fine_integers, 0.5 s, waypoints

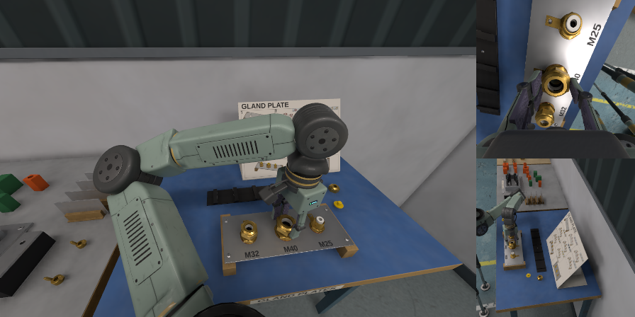R 452 -161 969, 0 0 -100, -97 -25 0, 46. Base. Camera 243 -11 1323, 81 -11 -58, -13 -99 0
45218,-16054,96948,-24818,19217,-8,4649,0,0,0

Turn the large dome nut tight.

45317,-16071,96933,-28543,13061,-4,5866,-18,19,1
